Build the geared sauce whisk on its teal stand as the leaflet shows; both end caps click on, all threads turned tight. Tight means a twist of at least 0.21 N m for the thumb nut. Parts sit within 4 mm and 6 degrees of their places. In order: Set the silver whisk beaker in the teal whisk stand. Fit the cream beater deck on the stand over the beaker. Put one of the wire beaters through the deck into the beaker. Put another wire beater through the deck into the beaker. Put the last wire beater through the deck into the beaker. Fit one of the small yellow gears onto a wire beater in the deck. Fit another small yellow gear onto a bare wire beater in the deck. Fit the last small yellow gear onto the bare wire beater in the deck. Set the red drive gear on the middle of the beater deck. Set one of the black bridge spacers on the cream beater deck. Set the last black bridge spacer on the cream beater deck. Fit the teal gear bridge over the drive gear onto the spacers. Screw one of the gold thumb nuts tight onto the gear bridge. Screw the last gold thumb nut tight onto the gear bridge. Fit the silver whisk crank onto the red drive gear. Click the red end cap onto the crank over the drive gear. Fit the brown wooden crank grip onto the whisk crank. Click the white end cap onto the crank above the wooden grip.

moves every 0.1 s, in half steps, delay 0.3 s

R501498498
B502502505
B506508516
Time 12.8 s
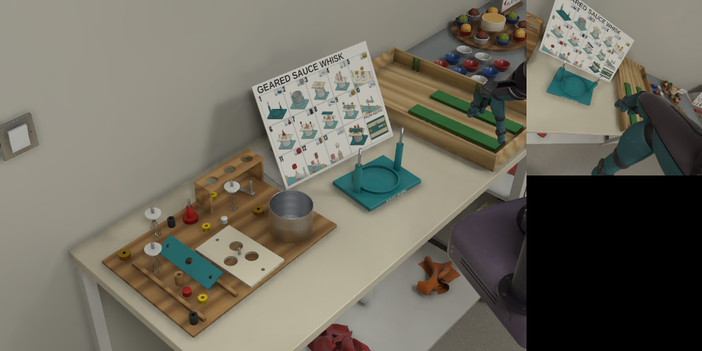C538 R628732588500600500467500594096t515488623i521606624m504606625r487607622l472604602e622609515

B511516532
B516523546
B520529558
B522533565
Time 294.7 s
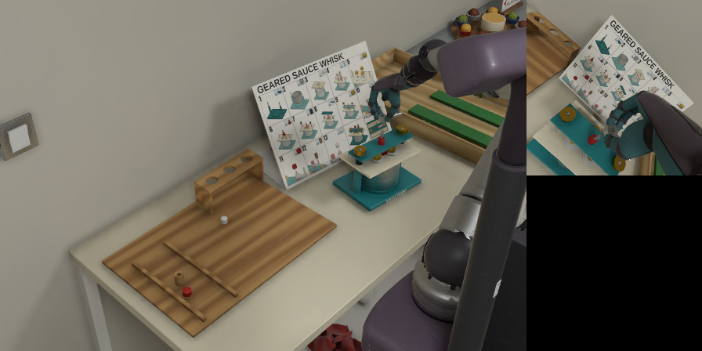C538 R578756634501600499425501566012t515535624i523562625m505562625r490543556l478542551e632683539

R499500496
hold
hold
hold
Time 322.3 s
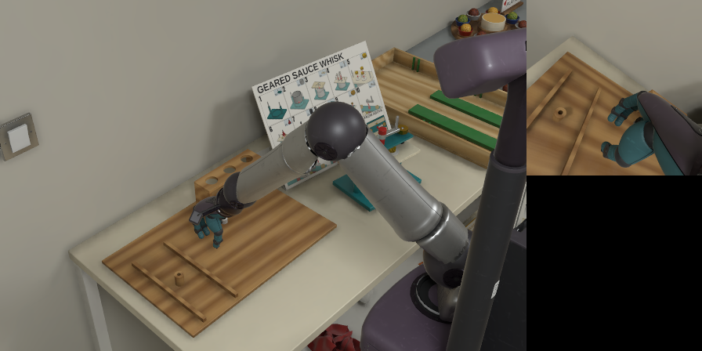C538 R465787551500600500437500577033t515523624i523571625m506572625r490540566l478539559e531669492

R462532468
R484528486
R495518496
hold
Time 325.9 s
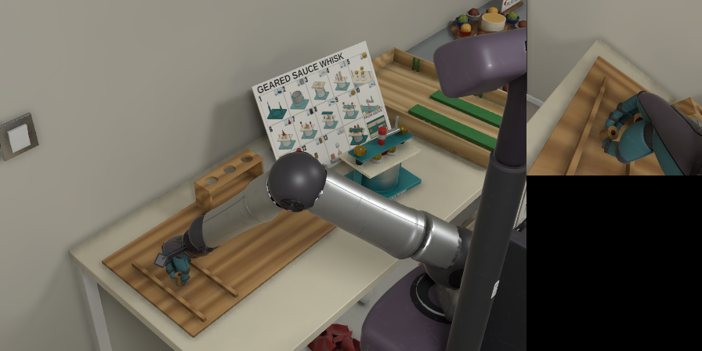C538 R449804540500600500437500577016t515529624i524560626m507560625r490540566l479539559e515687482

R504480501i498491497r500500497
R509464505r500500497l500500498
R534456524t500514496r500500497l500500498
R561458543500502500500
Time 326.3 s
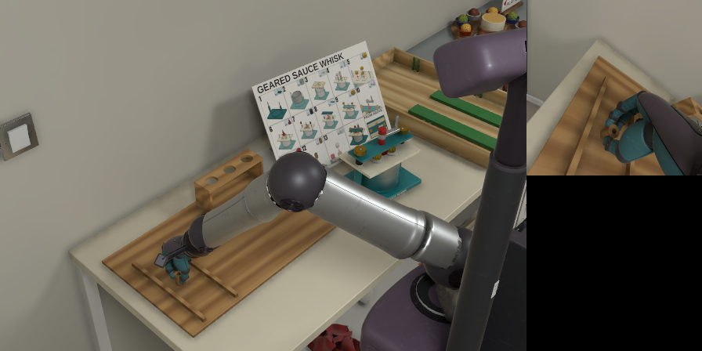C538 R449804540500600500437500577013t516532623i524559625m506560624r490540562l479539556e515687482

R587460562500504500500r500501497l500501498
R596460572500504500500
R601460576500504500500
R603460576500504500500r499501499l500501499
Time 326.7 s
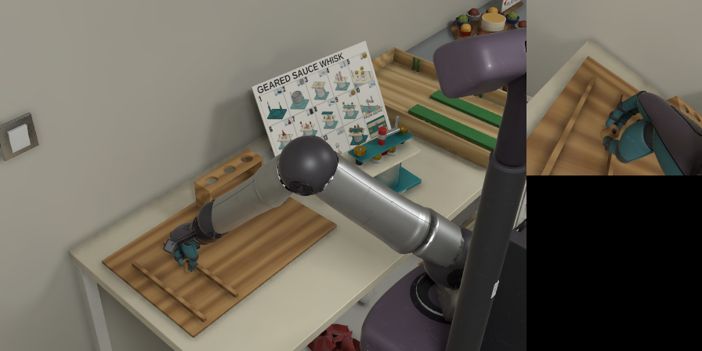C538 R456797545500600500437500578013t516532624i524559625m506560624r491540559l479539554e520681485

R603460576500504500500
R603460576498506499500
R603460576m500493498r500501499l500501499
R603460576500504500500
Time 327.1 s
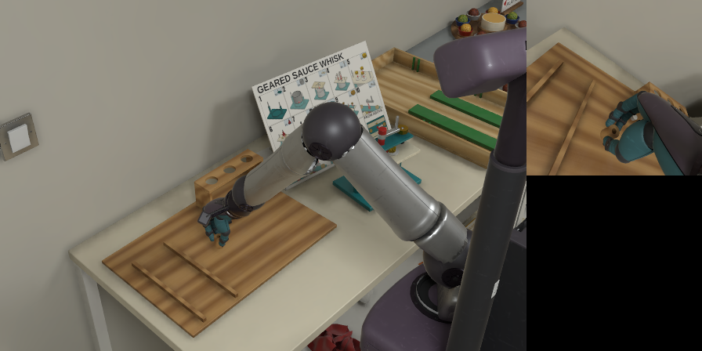C538 R475789559500600500439499580013t516532624i524559625m506560624r490541557l478541552e530671494

R604458574500504500500
R604458574500504500500
R603458576500506500500
R603460576
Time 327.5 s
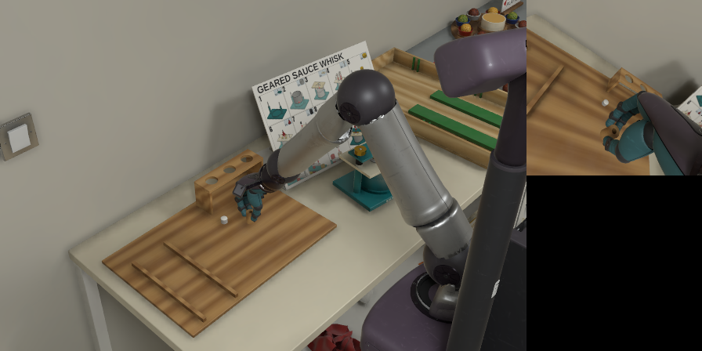C538 R494782573500600500442500581013t516532624i524559625m506559625r490542556l478542551e545663507

R603462576500504500500
R605460577500504500500
R605460577500506500500
R605460577
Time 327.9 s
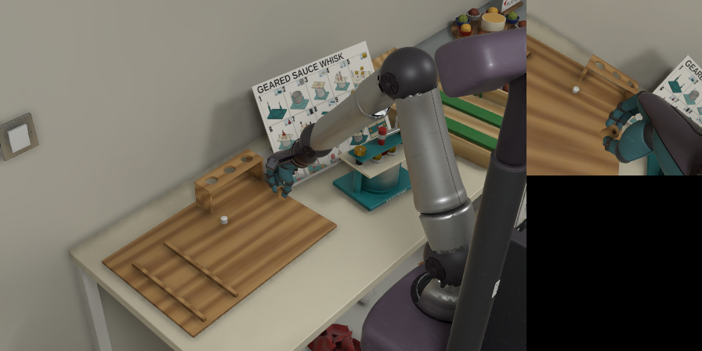C538 R512775586500600500444500583013t516532624i524559625m506559625r490542556l478542551e564658517

R605460577499506502500t499514496r500501499
R605460577499506502500e604516524
R603460576e597518519
R603460576500504500500e587522516
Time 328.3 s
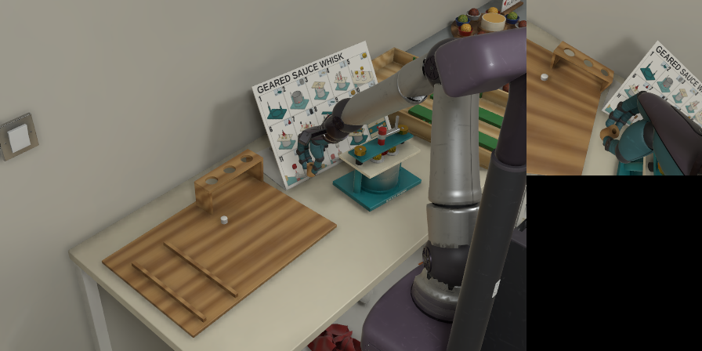C538 R531768600500600500446500584013t516532624i524559625m506559625r490542556l478542551e585657524

R603460576500506500500e577524515
R604460574
R604460574502506501500
R602460574
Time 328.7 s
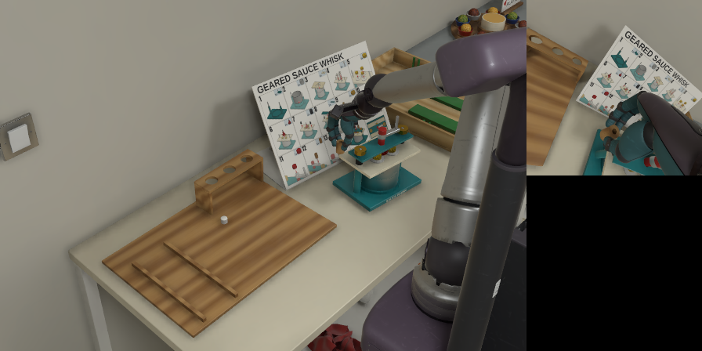C538 R550761614500600500449500586013t515531624i524559625m505560625r490543555l478542551e603660527

R600460573500504500500
R599462571500504500500
R591466564500504500500
R577472555502504501500
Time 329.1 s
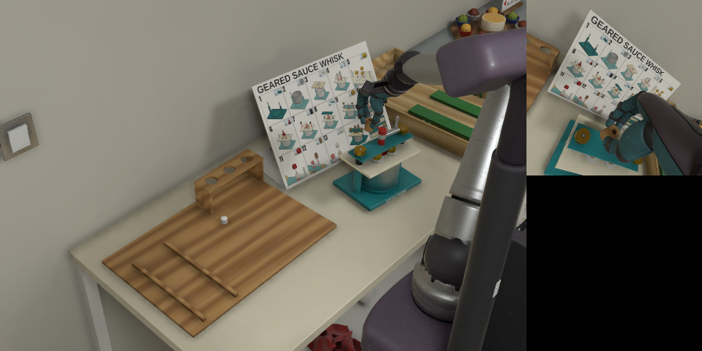C538 R569753628499600500451499587013t515531624i524559625m505560625r490543555l478542551e615665530

R553492537
R531512521501502498500
R512518508
R504510501
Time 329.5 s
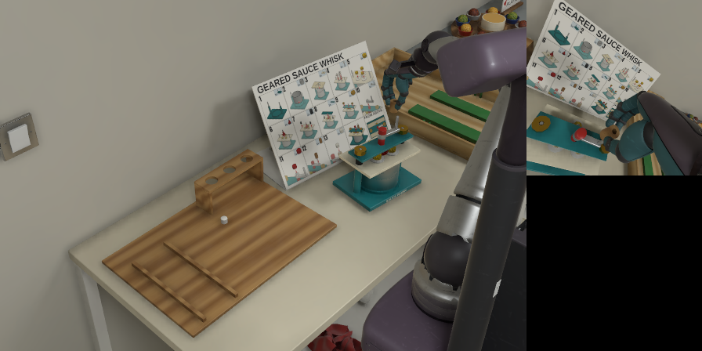C538 R586748640499600500453499589013t515531624i524559625m505560625r490543555l478542551e622671534

hold
hold
hold
hold
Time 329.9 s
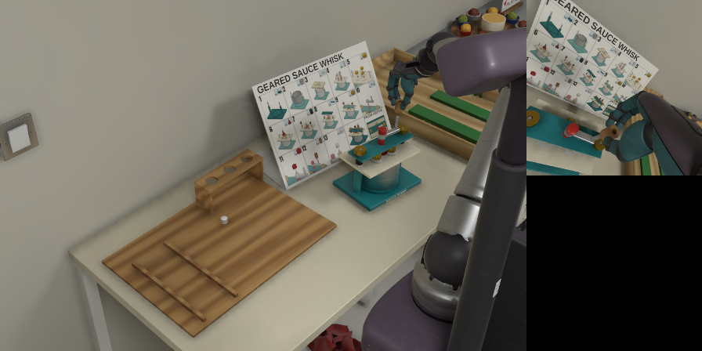C538 R588750642500600500454500589013t515531624i524559625m505560625r490543555l478542551e623674536

Rm500492496
R497498495
R496496494
hold
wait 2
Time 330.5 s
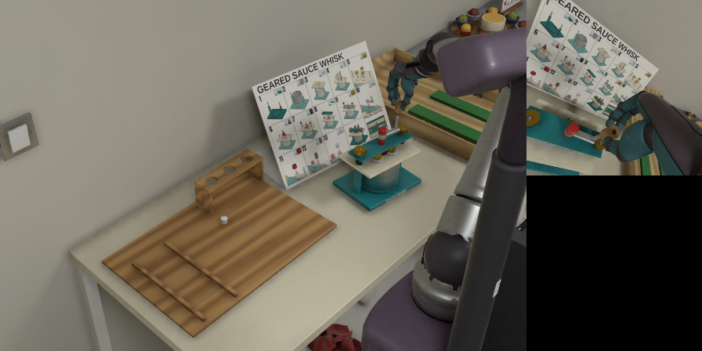C538 R588751642500600500454500589013t515531624i524559625m505559625r490543555l478542551e623674536

hold
R499502496
R499506496502500501500
R499508496
R501508496
R501508496502500501500
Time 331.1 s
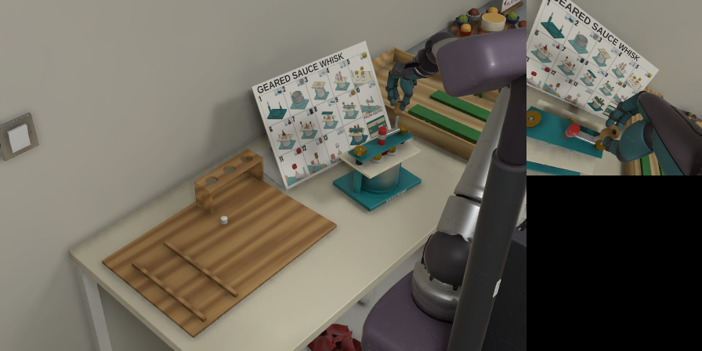C538 R588751641500600500454500589013t515531624i524559625m505559625r490543555l478542551e623674536

R501508496
R501510496
R499510496
R499512496
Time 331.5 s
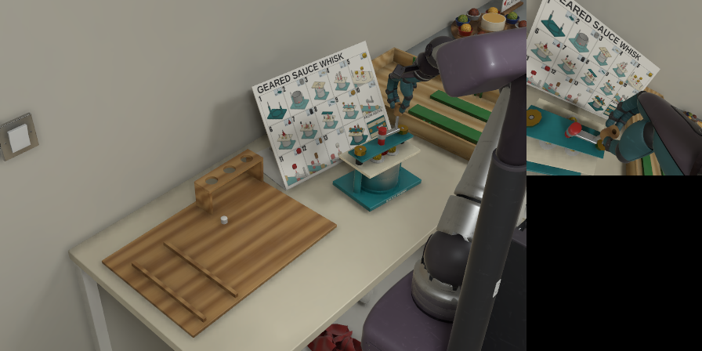C538 R588753641499600501454499589013t515531624i524559625m505559625r490543555l478542551e624674536

R499510497
R501512498
R501510498
R499510496
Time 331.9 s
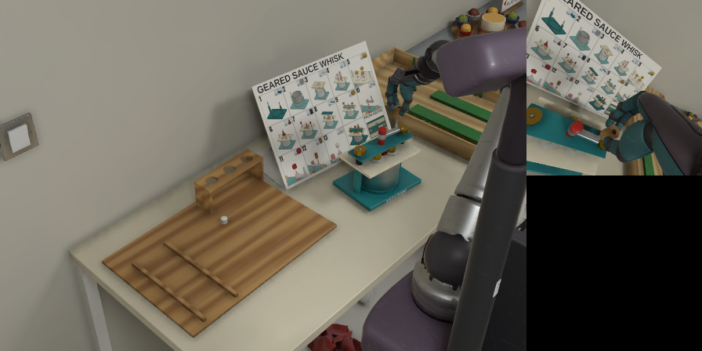C538 R588755641499600501454499589013t515531624i524559625m505559625r490543555l478542551e624675536

R499510496
R499512496
R501512498
R501512498
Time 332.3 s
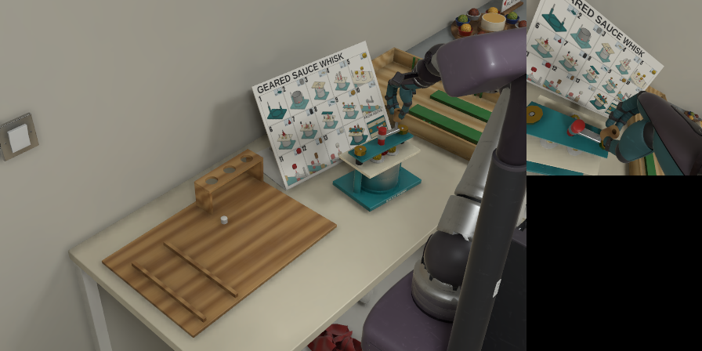C538 R588757641499600501454499589013t515531624i524559625m505559625r490543555l478542551e624675537

R501512498
R499510496
R499510496
R499510496
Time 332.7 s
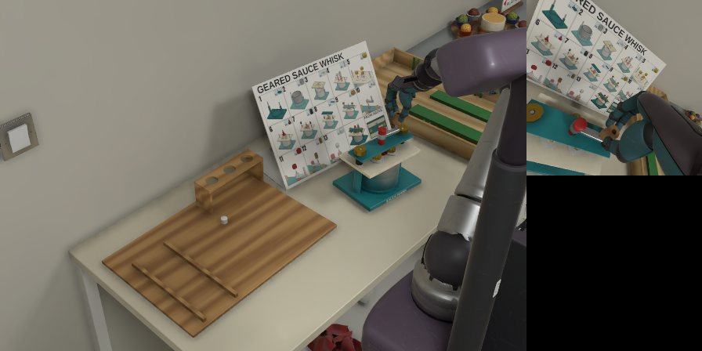C538 R588760641499600501454498589013t515531624i524559625m505559625r490543555l478542551e624676537

R499512497
R499512497
R501510498
R501506498
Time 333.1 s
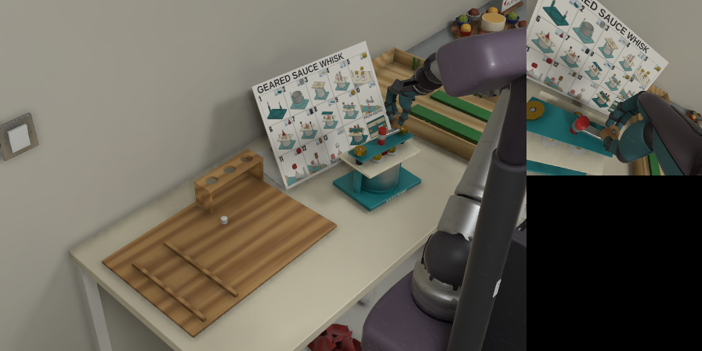C538 R588762641499600501454499589013t515531624i524559625m505559625r490543555l478542551e625677538

hold
hold
R505498485e514498490
R511496474e517492480
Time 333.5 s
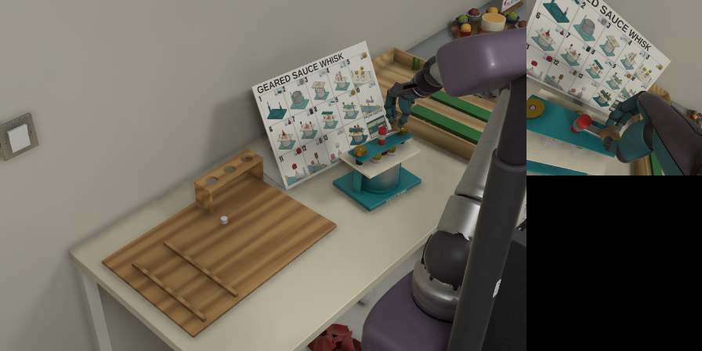C538 R588764641499600501454498589012t515531624i524559625m505559625r490543555l478542551e625678539

R513496466
R510496463
R506496464
R502498463
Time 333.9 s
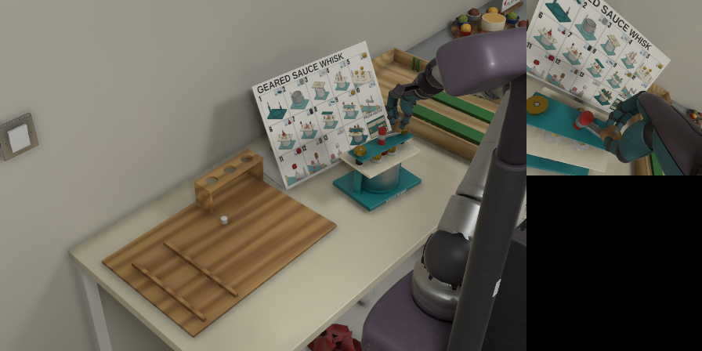C538 R589764639499600501454499589012t514531624i524559625m505559625r490543555l478542551e626677537

R497498463
R492498466
R494500475t501515495m501493497
hold
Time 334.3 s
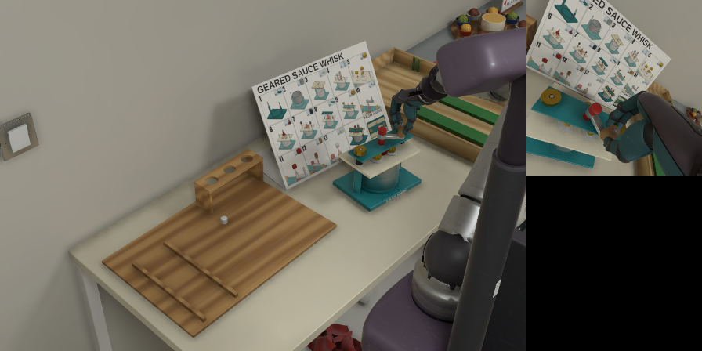C538 R590764632499600502454498589012t514531624i524559625m505559625r490543555l478542551e628674533

hold
hold
R499496497t501512497i499494499m500495498
Rt500504499i499498499m500498499
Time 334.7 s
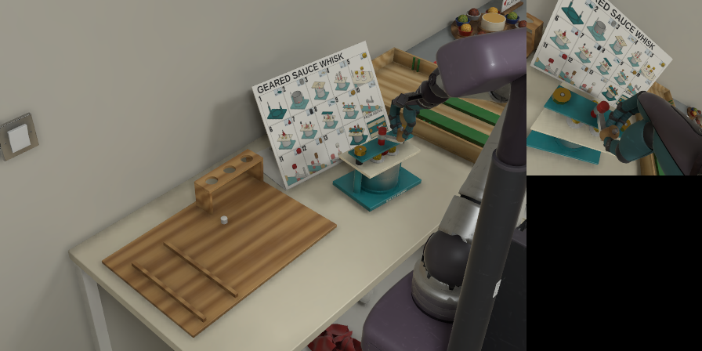C538 R589764629499600502454498589013t514531624i524559625m507559625r490543555l478542551e627672530

R499494497t500499500i500501500m500501500
R501492498t500497500i500503500m500503500
R501478498t500495500i500505500m500505500
R497464497t501492500i500510500m500510500r500498504l500498504
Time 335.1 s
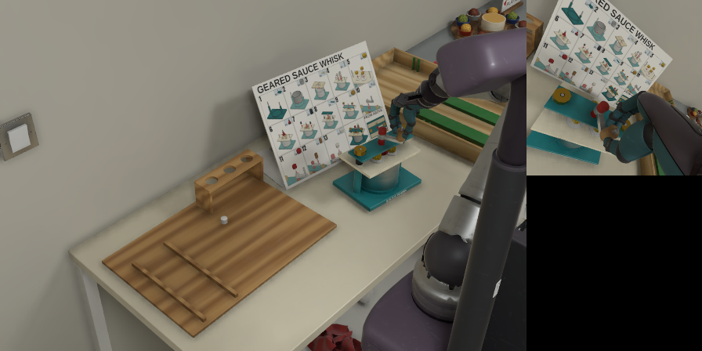C538 R589764629499600501454499589015t514530624i524560625m507560625r490543555l478542551e627672530

R478448491t501496500i500508500r500499503l500499503
R459446484m500505500r500498507l501498506
R438470477500508500500r500499504l501500503
R425500473500516500500l500500503
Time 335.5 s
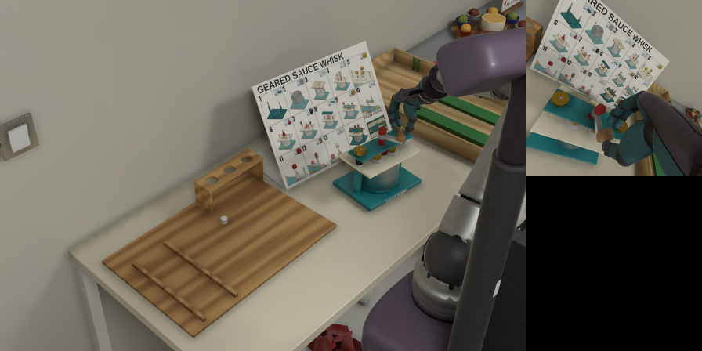C538 R589760629499600501454498589029t515523624i524567625m507568625r490541558l478541553e627670529

R408524467500520500500r500500502l500500502
R396536464500520500500
R389540461500518500500r500500502
R389542461500518500500m499500500r500500502l500500501
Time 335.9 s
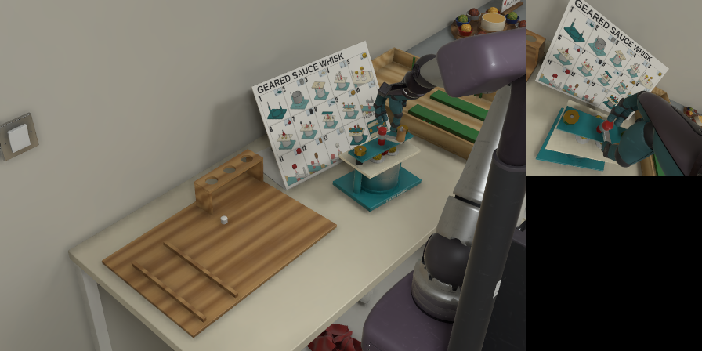C538 R577756625499600501460498591032t515523624i524570625m507571625r490540562l478540557e618664526

R388540463500518500500
R390538464500518500500e369498495
R390538462500518500500r500500501l501499501e369504488
R392538462500518500500e367512481
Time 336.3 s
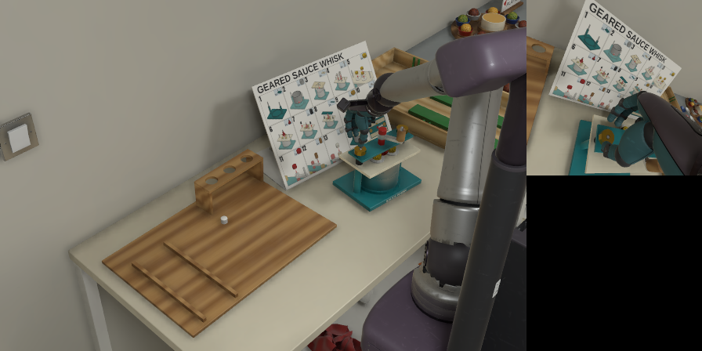C538 R557764619499600501471499596032t515523624i524570625m506571625r490540565l478540559e597659527

R390540462500518500500e365520474
R387540460500518500500e366530471
R387542460500520500500e372536468
R386540462500520500500e380542467
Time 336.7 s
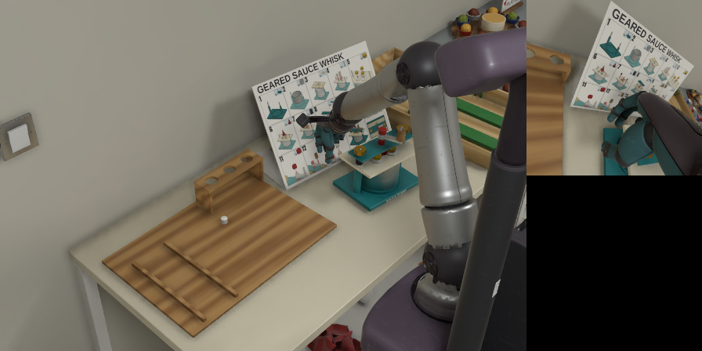C538 R537771613499600501482499598032t515523624i524570625m506571625r490540566l479539560e573660526

R386542462500518500500e391548466
R386542462500518500500e403552468
R387542460500518500500e411556471
R389542461500518500500e418560475
